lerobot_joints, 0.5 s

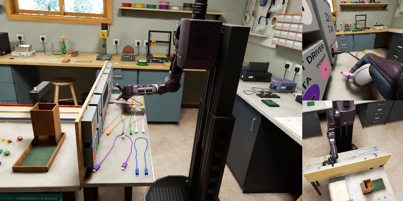R joints 1 6 1 82 -51 -73 142, 433 -355 40, 60 -34 -72, -45 -89 5, 2, tips 15 29 105, 13 49 106, 6 38 53, -9 36 47, -18 35 43. Torso joints 788. Base. Camera 355 1063 611, -9 -92 -38, -100 8 6
{"j1.pos": 1.4, "j2.pos": 6.1, "j3.pos": 0.5, "j4.pos": 82.3, "j5.pos": -51.2, "j6.pos": -73.4, "j7.pos": 141.8, "grip.pos": 2, "thumb_x.pos": 15.4, "thumb_y.pos": 28.9, "thumb_z.pos": 104.8, "index_x.pos": 13.1, "index_y.pos": 48.8, "index_z.pos": 106.3, "middle_x.pos": 5.6, "middle_y.pos": 38.0, "middle_z.pos": 53.0, "ring_x.pos": -8.6, "ring_y.pos": 35.7, "ring_z.pos": 46.7, "little_x.pos": -18.3, "little_y.pos": 35.1, "little_z.pos": 42.5, "t1.pos": 788.4, "forward.pos": 0.0, "left.pos": 0.0, "turn_left.pos": 0.0}

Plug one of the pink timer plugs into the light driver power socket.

{"j1.pos": -16.3, "j2.pos": 14.6, "j3.pos": 6.2, "j4.pos": 110.0, "j5.pos": -24.8, "j6.pos": -68.0, "j7.pos": 126.1, "grip.pos": 0, "thumb_x.pos": 14.4, "thumb_y.pos": 44.9, "thumb_z.pos": 98.8, "index_x.pos": 16.1, "index_y.pos": 30.8, "index_z.pos": 99.3, "middle_x.pos": 5.6, "middle_y.pos": 38.0, "middle_z.pos": 52.9, "ring_x.pos": -8.7, "ring_y.pos": 36.0, "ring_z.pos": 46.3, "little_x.pos": -18.0, "little_y.pos": 35.1, "little_z.pos": 42.5, "t1.pos": 788.0, "forward.pos": -0.1, "left.pos": 0.0, "turn_left.pos": 0.0}
